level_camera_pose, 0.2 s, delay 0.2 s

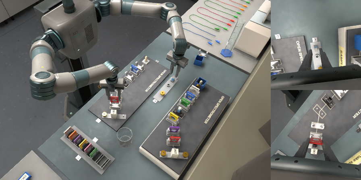R -124 1135 730, -1 100 -1, 100 0 -6, 50. L 257 1172 941, 0 100 0, 79 -1 -61, 29. Base. Camera 1243, 0 82 57, 100 0 0
R469784433499600499600500494050 L564793485500600500579499439029 B500500500

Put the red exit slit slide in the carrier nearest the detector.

R469785433499600500600501493046 L564796485500600500579500439029
